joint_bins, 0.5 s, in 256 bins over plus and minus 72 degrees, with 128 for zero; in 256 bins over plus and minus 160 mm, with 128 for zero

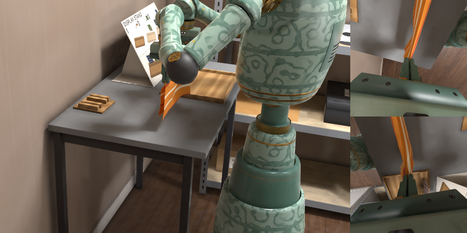R joints 43 4 -54 101 146 162 69, 378 -4 185, -1 1 -100, 97 25 0, 2. L joints 31 49 -43 131 109 -137 35, 326 238 188, 1 1 -100, -97 -24 -1, 2. Torso joints 430. Base. Camera -411 1700 800, 39 -82 -42, -89 -45 5

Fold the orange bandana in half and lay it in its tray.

123 153 145 136 143 120 117 0 153 96 101 106 127 123 146 0 128 128 128 128
